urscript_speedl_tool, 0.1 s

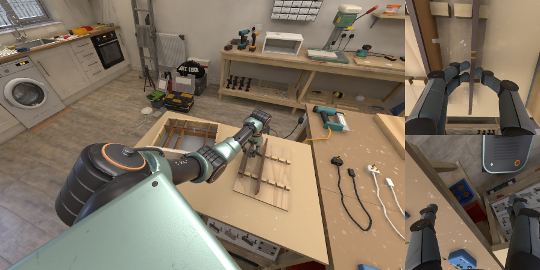R 312 660 -159, 6 100 -4, -66 7 75, 126, tips 0 -75 146, 12 74 147, -12 74 147. L 247 652 509, 0 100 0, -92 0 39, 9, tips 0 13 146, 12 -12 147, -12 -12 147. Base. Head 49 45. Camera 721, 0 71 70, 100 0 0

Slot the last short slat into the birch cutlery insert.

speedl(in_tool([0.000, 0.000, 0.000, 0.00, 0.00, 0.00]), a=5) # right
rq_move(0) # right
set_thumb([0.000, 0.000, 0.000]) # right
set_index([0.000, 0.000, 0.000]) # right
set_middle([0.000, 0.000, 0.000]) # right
speedl(in_tool([-0.002, 0.002, 0.006, 0.00, 0.00, 0.00]), a=5) # left
rq_move(255) # left
set_thumb([0.000, -0.014, 0.000]) # left
set_index([0.000, 0.021, 0.000]) # left
set_middle([0.000, 0.020, 0.001]) # left
set_base([0.000, 0.000, 0.00])
set_head([0.00, 0.00])
